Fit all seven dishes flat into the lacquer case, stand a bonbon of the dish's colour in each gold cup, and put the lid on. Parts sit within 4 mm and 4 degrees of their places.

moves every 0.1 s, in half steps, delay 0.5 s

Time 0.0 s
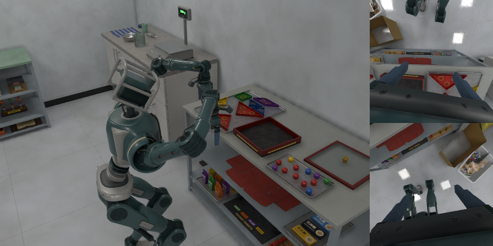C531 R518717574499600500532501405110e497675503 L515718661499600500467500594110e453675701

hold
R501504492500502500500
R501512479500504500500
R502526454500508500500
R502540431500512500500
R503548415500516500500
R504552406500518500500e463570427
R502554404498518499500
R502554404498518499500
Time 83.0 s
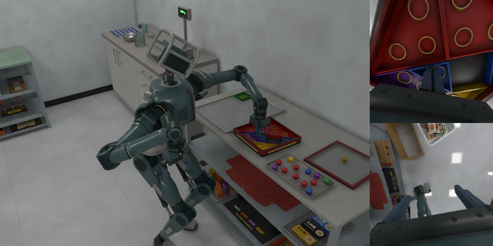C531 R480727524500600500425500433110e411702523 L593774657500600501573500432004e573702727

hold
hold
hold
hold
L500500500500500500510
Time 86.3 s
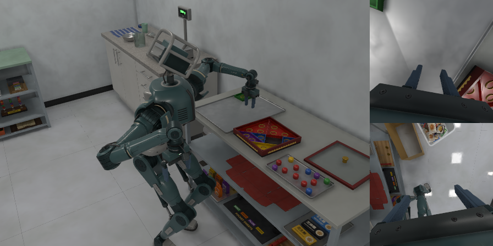C531 R480727524500600500425500433110e411702523 L592763736500600500564500423045e522702766

L498506608500504500500
L497510606500504500500
L499514591502504501500
L500518574502504501500
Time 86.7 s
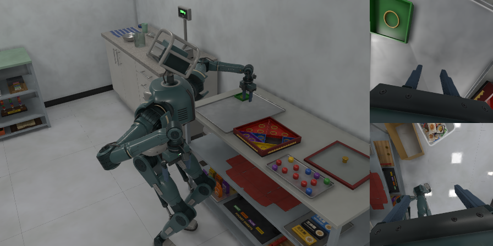C531 R480727524500600500425500433110e411702523 L591763756500600500561500421045e517702767

L500516550501504498500e516508498
L499512532
L500506515
L502502505502500501500
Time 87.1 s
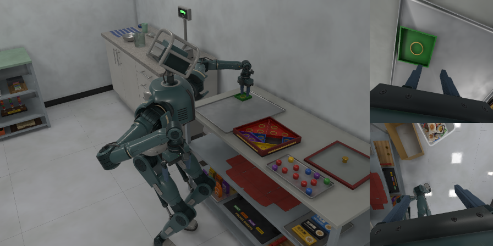C531 R480727524500600500425500433110e411702523 L591765781500600499558500418045e517702767

hold
L500500500
hold
L500510500
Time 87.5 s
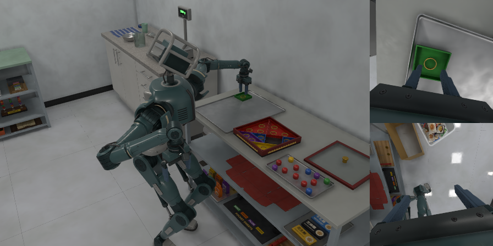C531 R480727524500600500425500433110e411702523 L590768791500600499556499417045e519703767

L503522499
L503530499
L500530500
L500526500502500501500
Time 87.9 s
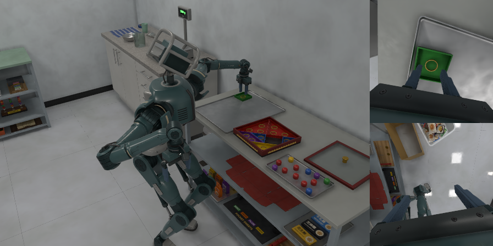C531 R480727524500600500425500433110e411702523 L591768791500600500556500417045e520703767

L500520500
L500512500
hold
hold
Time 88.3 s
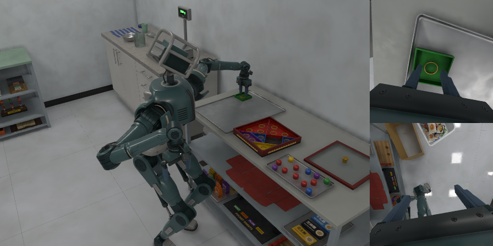C531 R480727524500600500425500433110e411702523 L591774791500600500556500417045e521703767

L501500498500500500495
hold
L500500500500500500495
hold
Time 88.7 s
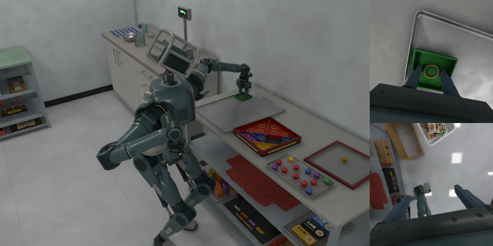C531 R480727524500600500425500433110e411702523 L591776791499600501556501417045e522703766

L500500500500500500495
hold
L500498500500500500495
L500486500500500500504
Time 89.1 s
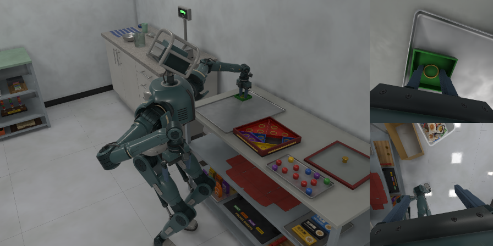C531 R480727524500600500425500433110e411702523 L591776791499600501556501417036e522703766

L500470500
L501452498e490502502
L500440496
L502444475500496500500
L506456446500492500500
L513474416500490500500
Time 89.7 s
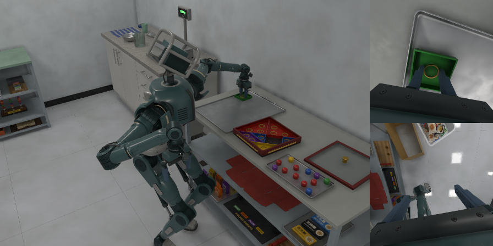C531 R480727524500600500425500433110e411702523 L591775791499600501556501417036e521703767

L516490398500488500500
L516500389497486501500e505502498
L517500385497484501500e517504496
L517500387498484499500e527502494
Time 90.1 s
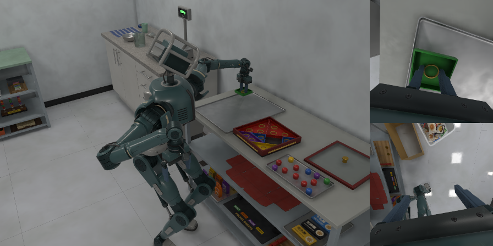C531 R480727524500600500425500433110e411702523 L591764787500600501558501418036e519702767

L517500385500486500500e532500492
L517498387498486499500
L517498387498486499500
L517498387498484499500
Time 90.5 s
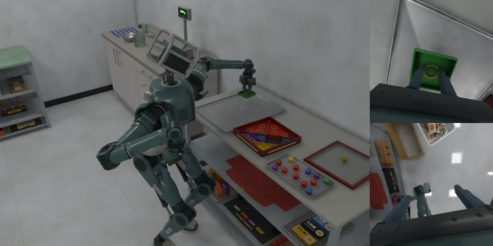C531 R480727524500600500425500433110e411702523 L594762766500600501565501424036e520702767

L517500387499484502500
L517500387499484502500
L517500387498486499500
L517498387498486499500
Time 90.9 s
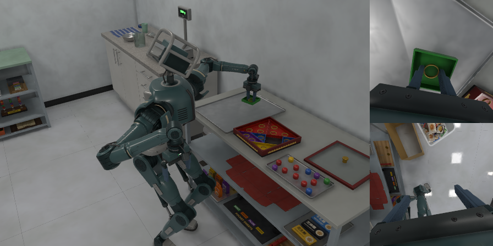C531 R480727524500600500425500433110e411702523 L598761743500600501572501431036e527702765

L517498387500484500500
L517498387500484500500
L517498387498486499500
Re501500498 L516498389498486499500e569492436
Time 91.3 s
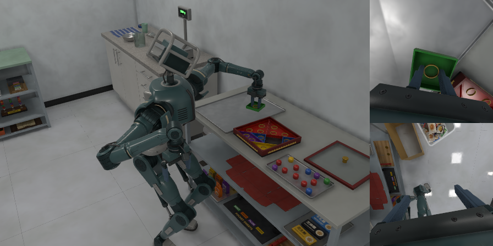C531 R480727524500600500425500433110e411702523 L601761719499600501580501440036e541700759

L517500387498484499500
L518498388500484500500
L517500387500486500500
L516500389498486499500
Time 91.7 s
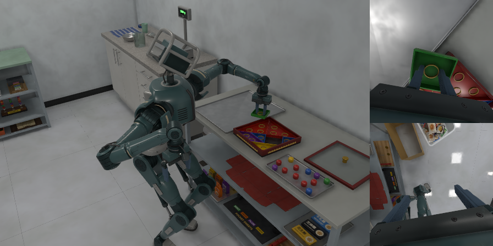C531 R480727524500600500425500433110e411702523 L605761696500600501586501448036e556700749

L515504391498486499500
L513512405500488500500
L511518420500490500500
L509516445498492499500
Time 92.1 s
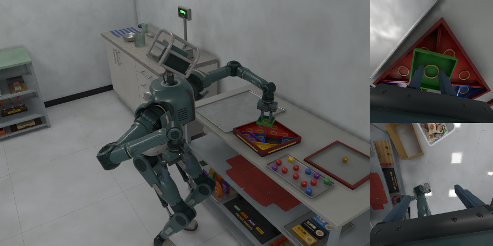C531 R480727524500600500425500433110e411702523 L608761672500600501591501458036e569699733

L506510466
L503506484498498499500
L501502494
hold
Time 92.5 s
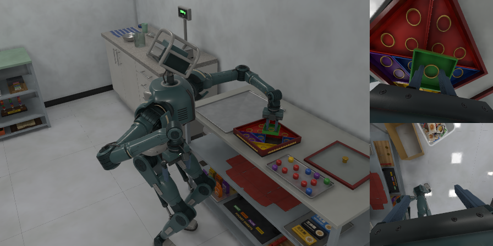C531 R480727524500600500425500433110e411702523 L611762653500600501594501466036e576699719

hold
hold
L500502500502500501500
L500506500
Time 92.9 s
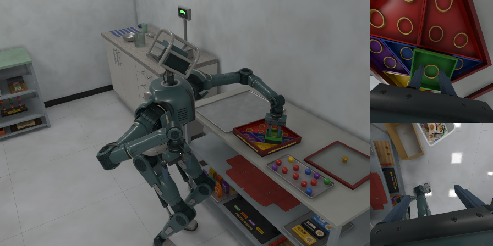C531 R480727524500600500425500433110e411702523 L612765644500600500595500470036e579701711

L500510500502500501500
L500512500
L500512500
L499512502
L499510502
L500510500e501496498
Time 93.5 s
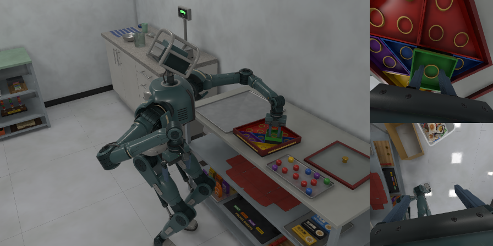C531 R480727524500600500425500433110e411702523 L612766644500600500595500470036e579701711

L500510500
L500510500
L500512500
L500512500
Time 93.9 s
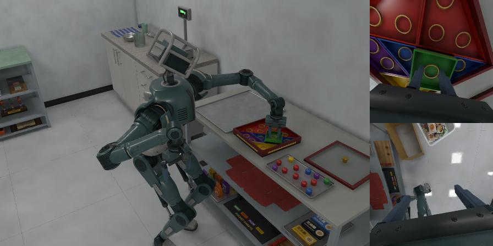C531 R480727524500600500425500433110e411702523 L612768644500600501595501470036e579702711

L500510500
L500510500
L500510500
L500512500
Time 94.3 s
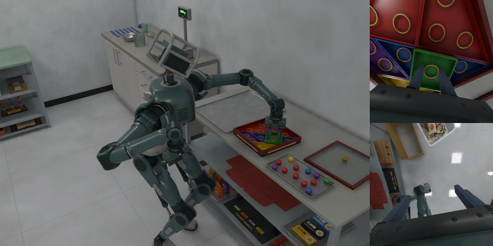C531 R480727524500600500425500433110e411702523 L612770644500600501595501470036e579702710

L500510500
L500510500
L500508500
L500508500
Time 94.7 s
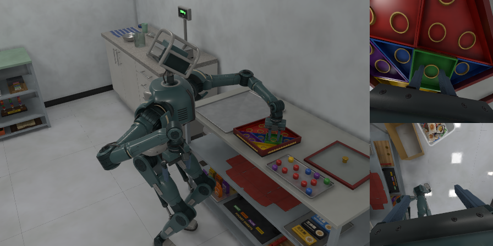C531 R480727524500600500425500433110e411702523 L612773644500600501595501470036e579703710

hold
L500500500
hold
hold
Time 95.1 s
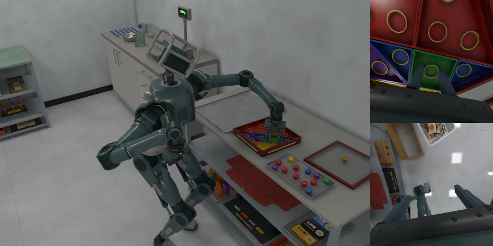C531 R480727524500600500425500433110e411702523 L612775644500600501595501470036e579704710

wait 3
L500500500500500500510
L500500500500500500507
hold
hold
L501498498
L500488500
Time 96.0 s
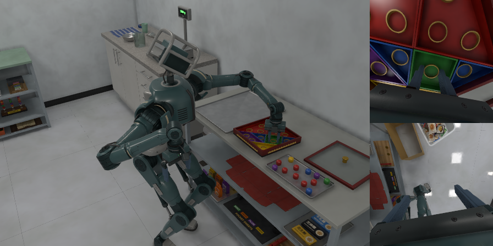C531 R480727524500600500425500433110e411702523 L612775644500600501595501470036e579704710

L500472500
L500448500
L500432500
L500422500
L500424500
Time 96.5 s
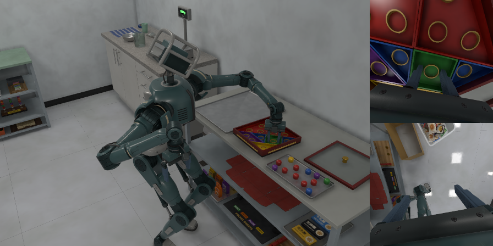C531 R480727524500600500425500433110e411702523 L612775644500600501595501470043e579704710

L500432500
L498446499498500499500
L500464500
L500478500
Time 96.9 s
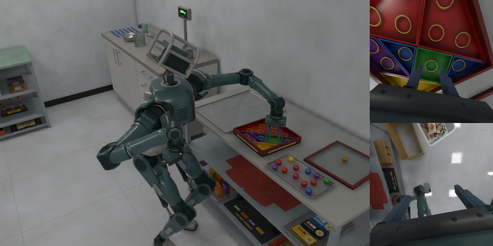C531 R480727524500600500425500433110e411702523 L612766644500600501595501470043e579700711

L500490500
hold
hold
hold
